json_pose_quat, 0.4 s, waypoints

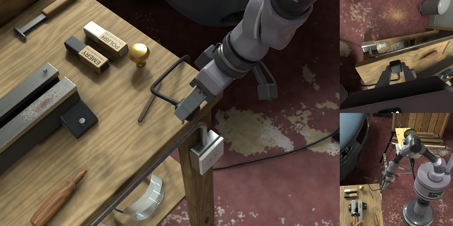R 51 -525 963, 38 -36 -85, 92 16 35, 35. Camera 383 -160 1718, -33 -43 -84, -69 72 -9
{"arm": {"position": [0.051, -0.525, 0.963], "rotation": [0.274, 0.647, 0.711, -0.007], "gripper": 0.035}}

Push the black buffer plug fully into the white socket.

{"arm": {"position": [0.010, -0.498, 0.980], "rotation": [0.346, 0.752, 0.555, 0.079], "gripper": 0.026}}
